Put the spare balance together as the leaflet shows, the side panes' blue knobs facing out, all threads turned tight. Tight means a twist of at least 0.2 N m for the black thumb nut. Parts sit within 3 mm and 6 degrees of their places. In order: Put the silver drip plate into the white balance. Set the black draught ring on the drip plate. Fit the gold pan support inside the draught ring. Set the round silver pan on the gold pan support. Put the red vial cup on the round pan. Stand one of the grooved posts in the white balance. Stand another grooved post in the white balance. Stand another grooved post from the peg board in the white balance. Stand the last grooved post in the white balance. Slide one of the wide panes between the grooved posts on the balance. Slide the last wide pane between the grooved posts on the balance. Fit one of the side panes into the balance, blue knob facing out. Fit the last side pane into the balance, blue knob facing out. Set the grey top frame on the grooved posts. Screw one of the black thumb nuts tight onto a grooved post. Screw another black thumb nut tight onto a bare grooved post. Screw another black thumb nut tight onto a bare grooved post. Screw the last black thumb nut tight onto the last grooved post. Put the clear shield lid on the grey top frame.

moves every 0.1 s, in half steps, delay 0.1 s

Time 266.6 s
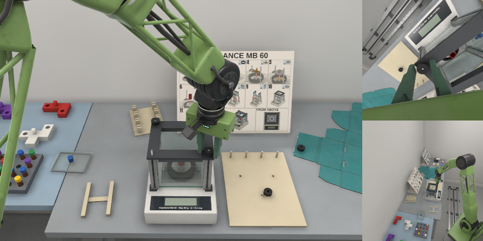C540 R518656398500600500408500539033e453514343

R500500500500440500500
R500500500500472500500
hold
R500500500500500500480
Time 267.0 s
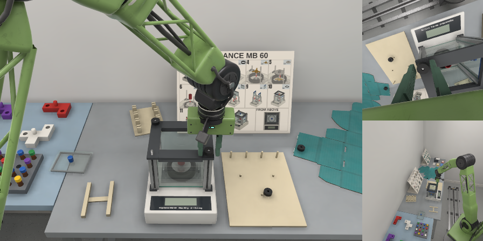C540 R518656398500600500400500505033e454514343

R500500500
hold
hold
hold
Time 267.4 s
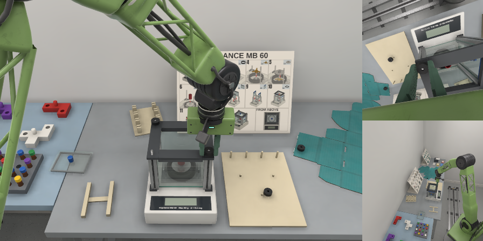C540 R518656398500600500400500505024e454514343

R500500500500522500500
R500500500500554500500
R500500500500576500500
R500500500500582500500
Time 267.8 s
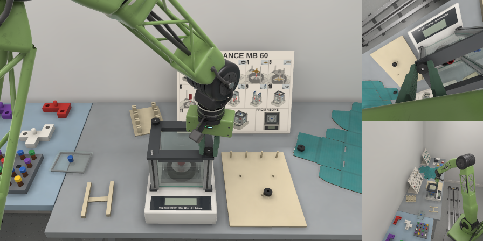C540 R518656398500600500407500538024e453514343

R500500500500582500500
R500500500500582500500
R500500500502582500500
R500500500502584500500
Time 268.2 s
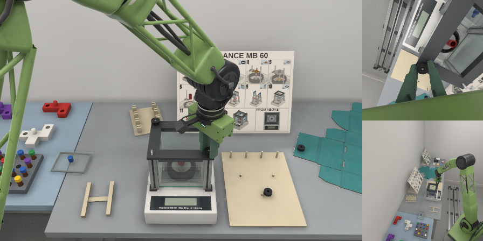C540 R518656398500600500439500579024e453514343

R500500500502584500500
R500500500502582500500
R500500500502582500500
R500500500502582500500
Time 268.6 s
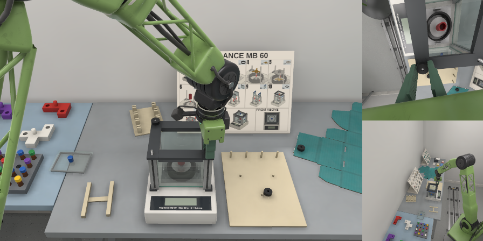C540 R518656398500600500496500600024e453514343

R500500500502582500500
R500500500502576500500
R500500498502568500500
R500500498502560500500
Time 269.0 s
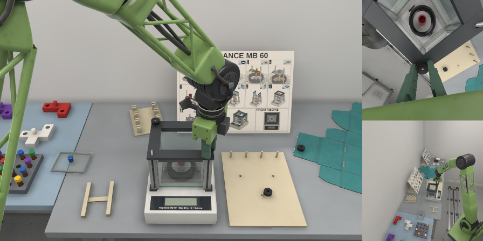C540 R518656398500600500555500583024e454514343

R500500498500558500500
R500500498500558500500
R500500498500558500500
R500500498500544500500
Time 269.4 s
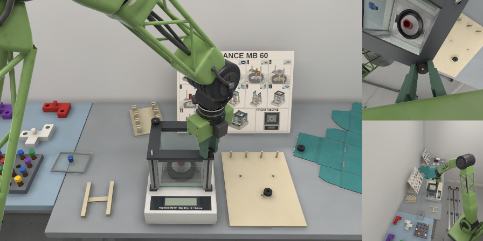C540 R518656398500600500581500558024e454514343

R500500498500522500500
hold
hold
R500500500500516500500
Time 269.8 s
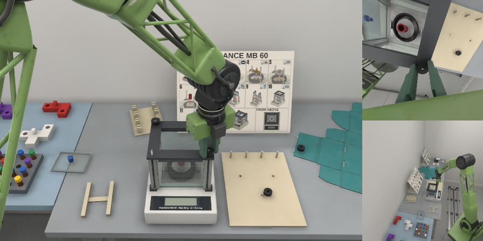C540 R518656398500600500589500546024e454514343

R500500500500532500500
R500500500500538500500
R500500500500536500500
R500500500500524500500
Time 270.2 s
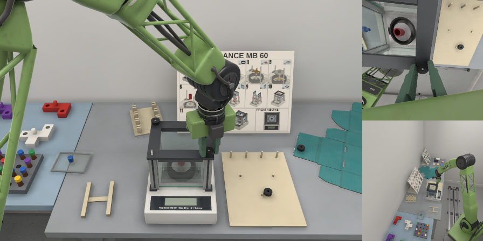C540 R518656398500600500597500525025e454514343

hold
hold
R500500500500502500510
hold
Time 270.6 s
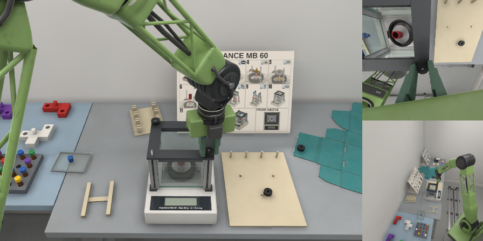C540 R518656398500600500598500522025e454514343

hold
hold
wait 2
R500488500
R500472500
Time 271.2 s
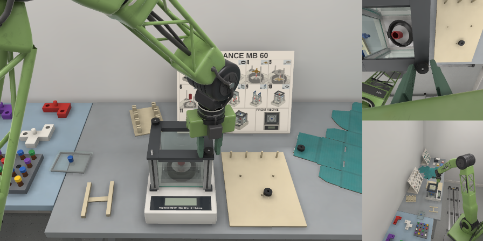C540 R518656398500600500598500521035e454514343

R500448498
R500434500
R498442500
R500462500
